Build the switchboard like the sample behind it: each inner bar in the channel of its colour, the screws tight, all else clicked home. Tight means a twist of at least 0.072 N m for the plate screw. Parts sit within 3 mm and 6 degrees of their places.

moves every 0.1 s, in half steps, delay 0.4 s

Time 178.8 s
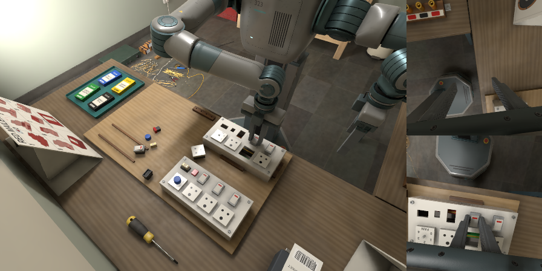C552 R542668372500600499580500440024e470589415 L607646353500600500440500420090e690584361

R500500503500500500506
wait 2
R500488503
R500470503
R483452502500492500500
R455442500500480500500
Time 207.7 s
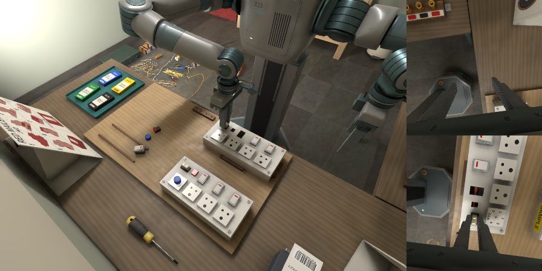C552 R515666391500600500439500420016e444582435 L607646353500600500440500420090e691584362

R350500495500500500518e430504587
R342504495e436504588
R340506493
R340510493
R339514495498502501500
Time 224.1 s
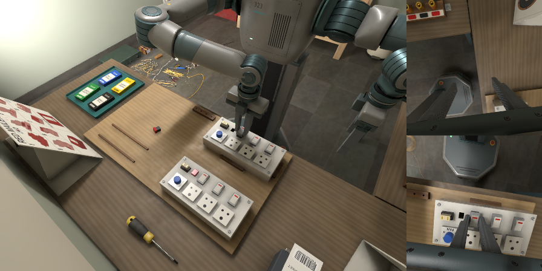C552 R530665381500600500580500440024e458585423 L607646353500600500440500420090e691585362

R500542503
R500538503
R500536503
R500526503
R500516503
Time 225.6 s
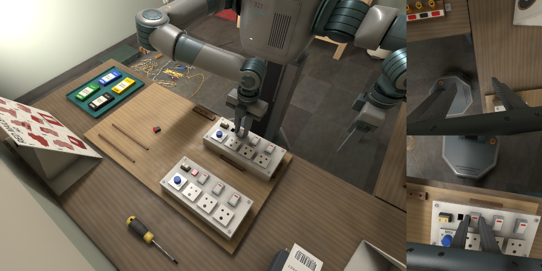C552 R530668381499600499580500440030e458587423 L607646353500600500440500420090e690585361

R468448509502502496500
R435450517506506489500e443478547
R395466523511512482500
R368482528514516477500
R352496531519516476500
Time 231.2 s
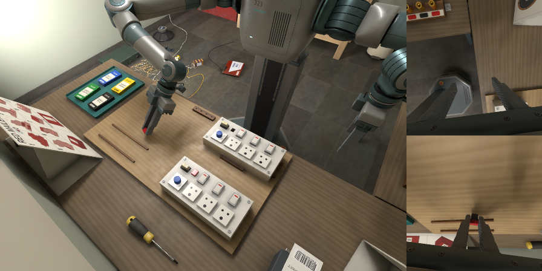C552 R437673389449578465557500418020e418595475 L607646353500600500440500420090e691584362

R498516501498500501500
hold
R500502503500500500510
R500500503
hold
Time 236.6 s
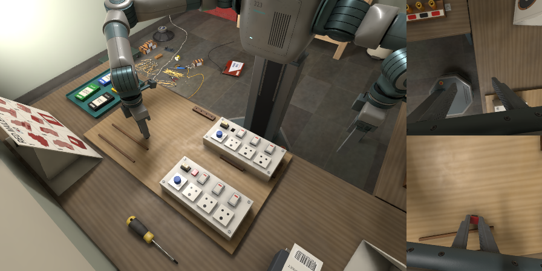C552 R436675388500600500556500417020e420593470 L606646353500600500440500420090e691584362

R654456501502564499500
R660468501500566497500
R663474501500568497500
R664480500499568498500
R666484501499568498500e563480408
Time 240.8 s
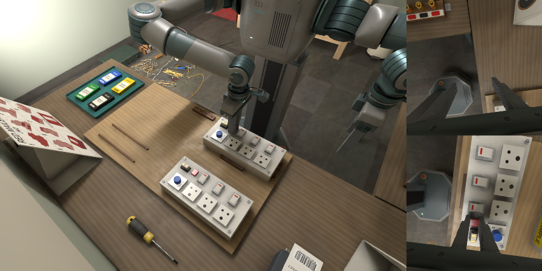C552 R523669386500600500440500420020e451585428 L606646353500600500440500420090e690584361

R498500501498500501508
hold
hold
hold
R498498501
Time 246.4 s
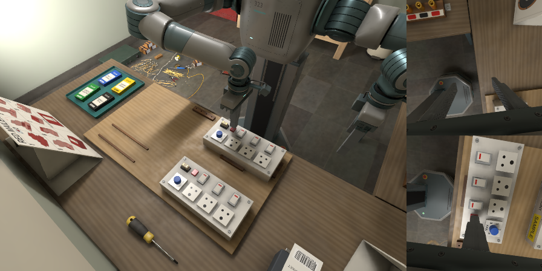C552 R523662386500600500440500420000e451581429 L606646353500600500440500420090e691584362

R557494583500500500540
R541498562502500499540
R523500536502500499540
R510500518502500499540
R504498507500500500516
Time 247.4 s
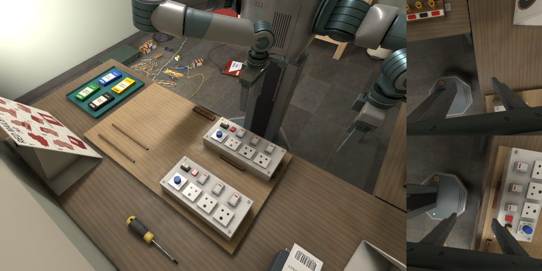C552 R540656409500600499440499420089e458574424 L606646353500600500440500420090e690584361

hold
hold
hold
hold
hold
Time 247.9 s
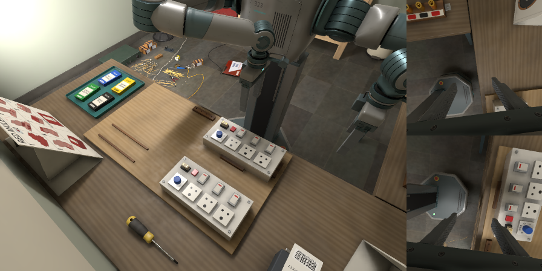C552 R540656409500600499440499420089e458574424 L607646353500600500440500420090e691584362

hold
hold
hold
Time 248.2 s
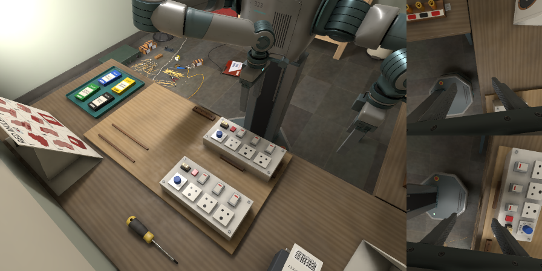C552 R540656409500600499440499420089e458574424 L607646353500600500440500420090e691584362

hold
hold
hold
hold
hold
hold
hold
hold
L500498503
done
